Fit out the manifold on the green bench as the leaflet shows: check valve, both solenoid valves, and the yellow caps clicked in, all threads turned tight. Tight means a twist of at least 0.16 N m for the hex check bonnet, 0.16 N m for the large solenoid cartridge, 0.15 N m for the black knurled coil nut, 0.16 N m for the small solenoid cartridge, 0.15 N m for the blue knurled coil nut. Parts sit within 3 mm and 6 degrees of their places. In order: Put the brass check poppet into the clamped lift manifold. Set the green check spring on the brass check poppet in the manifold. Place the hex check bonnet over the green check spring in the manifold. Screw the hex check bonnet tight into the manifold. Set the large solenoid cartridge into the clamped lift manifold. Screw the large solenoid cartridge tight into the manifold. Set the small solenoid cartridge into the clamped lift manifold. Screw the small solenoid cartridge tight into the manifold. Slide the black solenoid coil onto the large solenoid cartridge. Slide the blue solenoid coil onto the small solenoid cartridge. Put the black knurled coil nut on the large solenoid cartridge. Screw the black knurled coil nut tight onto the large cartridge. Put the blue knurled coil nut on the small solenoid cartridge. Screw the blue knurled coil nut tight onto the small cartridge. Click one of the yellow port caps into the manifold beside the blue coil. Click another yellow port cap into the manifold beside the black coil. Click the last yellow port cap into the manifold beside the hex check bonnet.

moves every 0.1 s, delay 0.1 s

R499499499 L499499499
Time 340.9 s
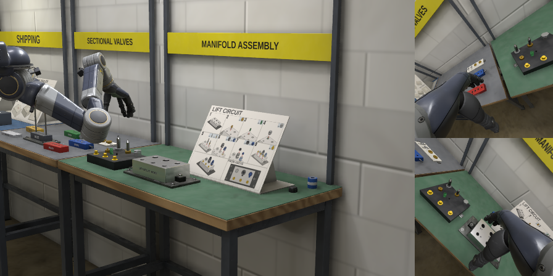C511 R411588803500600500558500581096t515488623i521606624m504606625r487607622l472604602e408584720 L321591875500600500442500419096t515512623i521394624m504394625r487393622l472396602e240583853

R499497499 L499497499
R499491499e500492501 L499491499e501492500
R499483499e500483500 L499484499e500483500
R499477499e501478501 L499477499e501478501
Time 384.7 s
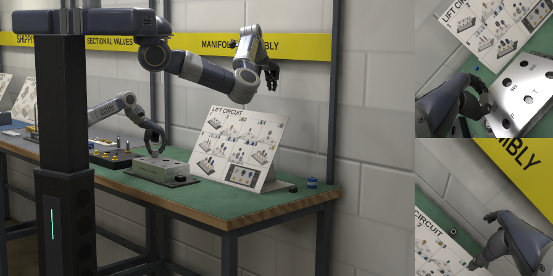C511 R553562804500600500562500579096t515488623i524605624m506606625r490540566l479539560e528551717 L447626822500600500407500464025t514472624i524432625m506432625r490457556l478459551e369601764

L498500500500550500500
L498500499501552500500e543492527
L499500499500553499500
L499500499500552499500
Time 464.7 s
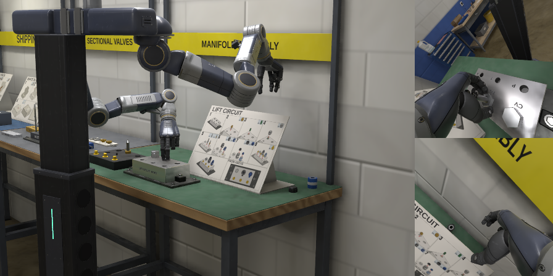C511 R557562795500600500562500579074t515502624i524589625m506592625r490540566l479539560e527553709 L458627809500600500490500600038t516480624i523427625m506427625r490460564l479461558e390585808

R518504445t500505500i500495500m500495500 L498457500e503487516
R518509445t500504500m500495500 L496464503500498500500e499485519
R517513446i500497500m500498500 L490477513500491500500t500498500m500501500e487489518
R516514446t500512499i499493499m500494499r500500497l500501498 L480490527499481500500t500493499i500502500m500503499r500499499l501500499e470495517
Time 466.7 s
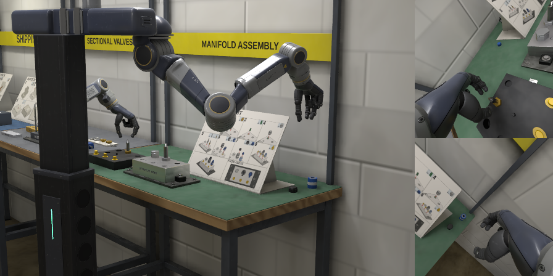C511 R581577727500600500562500578049t515515624i524579625m506579625r490540566l479539560e509566674 L411620878500600500402500479036t515479624i524428625m506428626r490460566l479461560e356588807

L499500499
hold
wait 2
L501503499
L503508500
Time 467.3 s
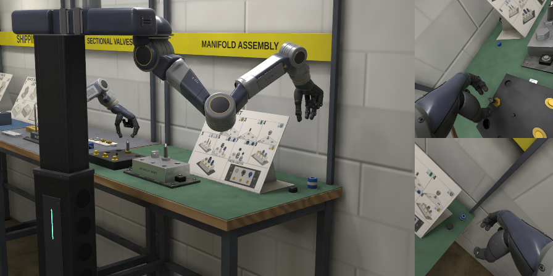C511 R581577727500600500562500578049t515515624i524579625m506579625r490540566l479539560e510566674 L411620878500600500402500479036t515479624i524428625m506428626r490460566l479461560e356588807

L502518500
L500526500
L499529499501500500500
L499528499t500496500i500504500m500505500
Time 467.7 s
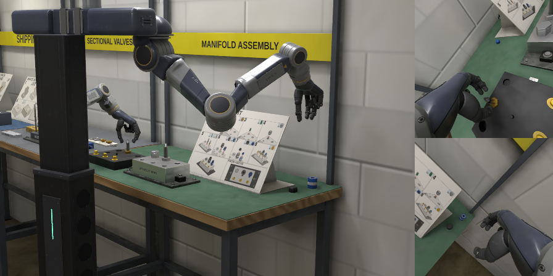C511 R581577727500600500562500578049t515515624i524579625m506579625r490540566l479539560e510566674 L412627878500600499402500479036t515479624i524428625m506428626r490460566l479461560e357589806

L499521499t500489500i500511500m500511500
L499511500t500495499i499502500m500503499
L499504500t500499500i500502500m500503499
Lt500499500i500501500m500502500
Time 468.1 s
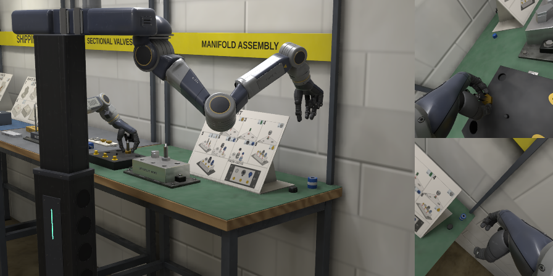C511 R581577727500600500562500578049t515515624i524579625m506579625r490540566l479539560e510566674 L412636878500600500402500479023t515473624i524434625m506435626r490460566l479461560e358590804

Lt501490498i499507499m500507499r500500498l500500499
Lt502482495i499510498m500510497r500500497l500500497
Lt501482494l501500497
Lt501482495i499508498m499509497r500500497
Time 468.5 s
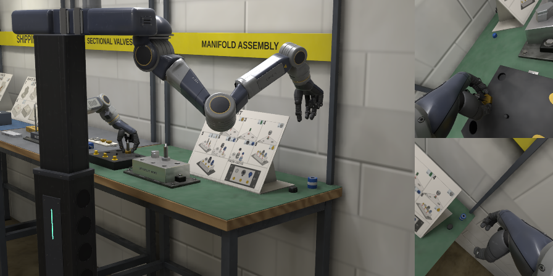C511 R581577727500600500562500578049t515515624i524579625m506579625r490540566l479539560e510566674 L412637878500600500402500479021t515472624i524436625m507436625r490460564l479461558e359590804

L499499499t501482495i499509497m499510496r500500497l501499498
L499492499l501500498
L499482499t502481494r500500497l500500498
L499467500l500500498
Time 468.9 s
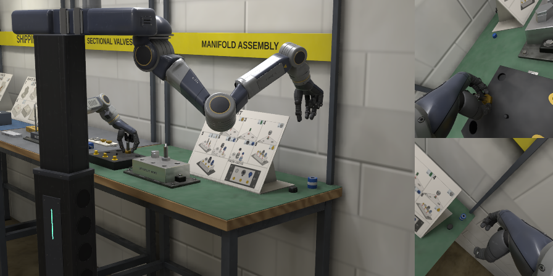C511 R581577727500600500562500578049t515515624i524579625m506579625r490540566l479539560e509566674 L412636878500600500402500479020t515472624i524436625m506436625r490460561l479460555e358590804

L500455497500499499500t502479493i498509497m500511495r500499497l500500498
L508449487500495499500l500499498
L517449474500491500500l500499498
L526450461499486500500r499499498
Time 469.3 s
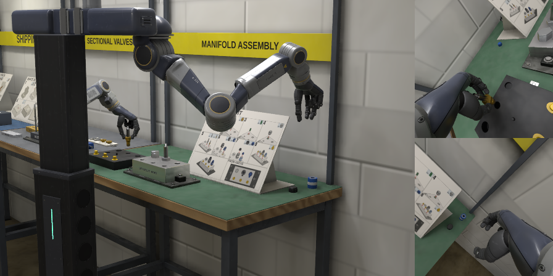C511 R581577727500600500562500578049t515515624i524579625m506579625r490540566l479539560e509566674 L414618876501600501403501476020t515471624i524436625m507436625r490459558l479460553e358589805

L532452453499483500500e508506491
L535459450500482500500
L535468450500482500500m499511496r500498499l500499499
L534482450499482500500
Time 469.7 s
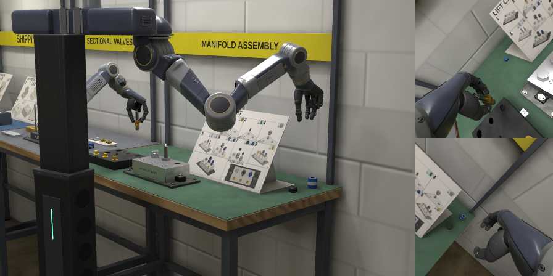C511 R581577727500600500562500578049t515515624i524579625m506579625r490540566l479539560e509566674 L427598857500600501411500454020t515471624i524436625m507436625r490458556l478459551e361592800

L534494450499482500500
L534499450499482499500
L534499450500482499500
L534499450500482500500
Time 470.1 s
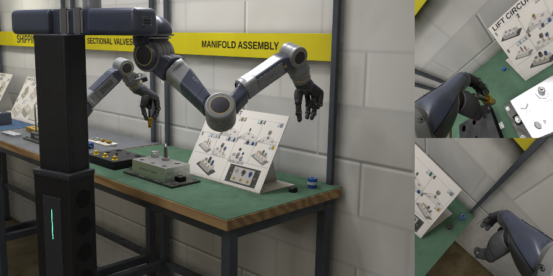C511 R581577727500600500562500578049t515515624i524579625m506579625r490540566l479539560e510566674 L443594835500600500427500432020t515471624i524436625m506436625r490457556l478458551e370595797

L534500451499482500500e533492510
L534503451499482500500e538490508
L533509452500482500500e541490501
L531523454500483500500e535495491
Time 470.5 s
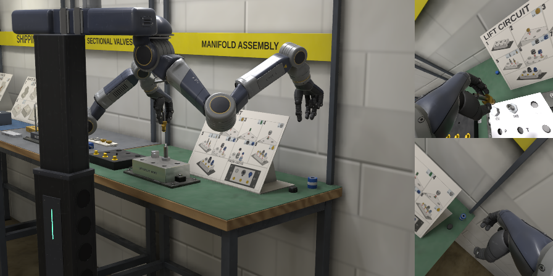C511 R581577727500600500562500578049t515515624i524579625m506579625r490540566l479539560e509566674 L458594813500600500448500414020t515471624i524436625m506436625r490457556l478458551e384592799

L528536458500485499500e525499484
R498498499 L517543472500490499500e508504484
L506543487
L500533497499499499500
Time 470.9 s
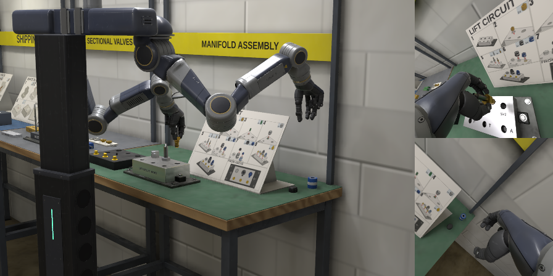C511 R581577727500600500562500578049t515515624i524579625m506579625r490540566l479539560e509566674 L471609797500600501468501405020t515471624i524436625m506436625r490457556l478458551e394591793

L498519500
L498508500
hold
hold
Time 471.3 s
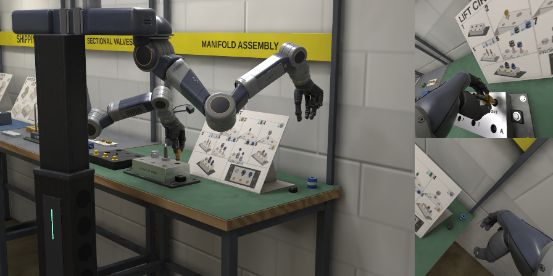C511 R581577727500600500562500578049t515515624i524579625m506579625r490540566l479539560e510566674 L471619796500600500469500405020t515471624i524436625m506436625r490457556l478458551e391594791

hold
hold
hold
hold
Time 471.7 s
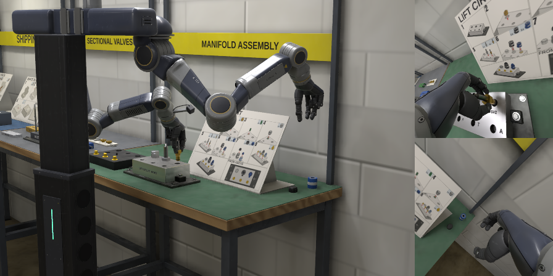C511 R581577727500600500562500578049t515515624i524579625m506579625r490540566l479539560e510566674 L471619796500600500468500405020t515471624i524436625m506436625r490457556l478458551e391594791

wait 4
Lt501480494m499512495
hold
L498499501500499500500
L497500501500498500500
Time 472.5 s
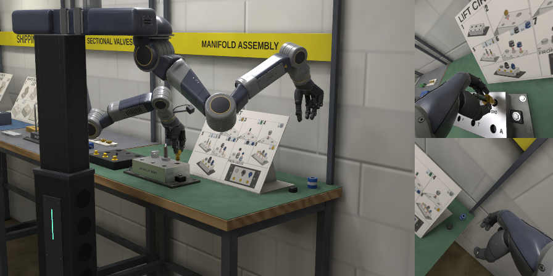C511 R581577727500600500562500578049t515515624i524579625m506579625r490540566l479539560e510566674 L471619796500600500468500405020t515471624i524436625m506437625r490457556l478458551e391594791

L497502500500498500500
L498506500
L499510500
L498513500
